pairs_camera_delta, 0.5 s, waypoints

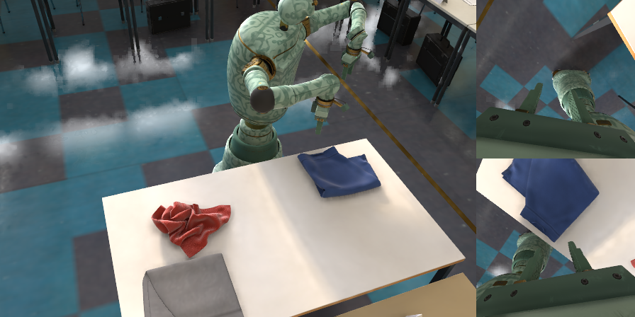R 333 -129 1757, -3 72 69, -30 65 -70, 49. L 531 -411 2092, -5 71 70, -61 53 -58, 50. Base. Camera 2150, 4 -71 -70

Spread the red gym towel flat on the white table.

R: position x=+0 y=+1 z=+0 rotation rx=+0.1 ry=+0.2 rz=+0.0 | L: position x=-1 y=+1 z=-1 rotation rx=+0.1 ry=+0.0 rz=+0.0 | base forward=-5 left=-79 turn_left=-7.2
